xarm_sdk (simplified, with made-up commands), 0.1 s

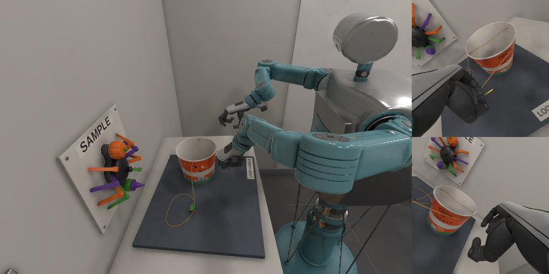R 488 -107 202, 25 13 -96, 97 -1 26, 18, tips 17 24 106, 17 70 107, 7 44 74. L 471 112 155, -20 -18 -96, -98 0 21, 0, tips 18 -38 106, 20 -51 108, 6 -44 65. Base. Camera 461 717 686, 14 -83 -54, -99 -12 -7
right.set_servo_cartesian([487.7, -106.8, 202.2, 165.1, -7.4, 91.6])
right.set_gripper_position(158)
right.move_thumb(17.0, 24.0, 106.2)
right.move_index(16.9, 69.7, 107.4)
right.move_middle(6.6, 43.8, 74.0)
left.set_servo_cartesian([471.1, 111.9, 155.3, 167.8, -10.0, -87.6])
left.set_gripper_position(0)
left.move_thumb(17.8, -37.7, 106.3)
left.move_index(19.6, -51.2, 108.0)
left.move_middle(6.3, -43.6, 65.1)
base.move(0.0, 0.0, 0.0)

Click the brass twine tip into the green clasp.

right.set_servo_cartesian([487.7, -106.9, 202.2, 165.1, -7.4, 91.6])
right.set_gripper_position(155)
right.move_thumb(16.8, 24.0, 106.5)
right.move_index(16.7, 69.8, 107.3)
right.move_middle(6.7, 43.9, 73.5)
left.set_servo_cartesian([471.1, 111.8, 155.3, 167.8, -10.0, -87.6])
left.move_thumb(18.4, -41.2, 104.2)
left.move_index(19.6, -48.4, 106.2)
left.move_middle(6.3, -43.6, 65.0)
base.move(0.0, 6.1, 0.0)
